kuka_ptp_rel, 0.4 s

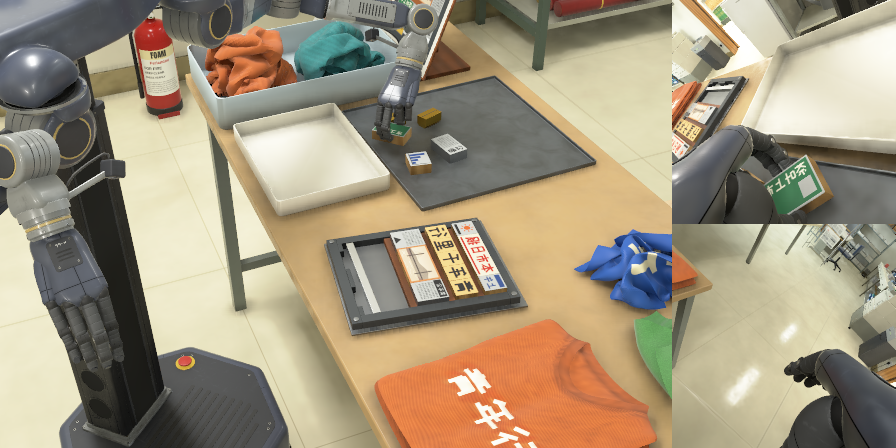R joints 107 69 -53 128 66 -104 37, 302 -439 266, 0 0 -100, 82 -57 0, 96, tips 15 -12 123, 21 106 124, 4 106 125, -13 107 122, -28 104 102. L joints 83 76 -98 55 115 -95 -122, 346 502 49, 0 0 -100, 5 100 0, 41, tips 16 -18 124, 24 -73 125, 6 -73 125, -9 -41 57, -21 -41 52. Torso joints 555. Base. Camera 962 -1084 1063, -35 72 -60, 91 41 -4

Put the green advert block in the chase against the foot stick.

R: PTP_REL {A1 -0.15, A2 0.06, A3 -0.08, A4 -0.03, A5 -0.08, A6 -0.01, A7 0.12}
L: PTP_REL {A1 4.17, A2 2.70, A3 2.61, A4 16.12, A5 3.96, A6 12.99, A7 27.96}
L: GRIP(26.0)
L: SET_ring({ring_x -0.6, ring_y -2.4, ring_z -1.0})
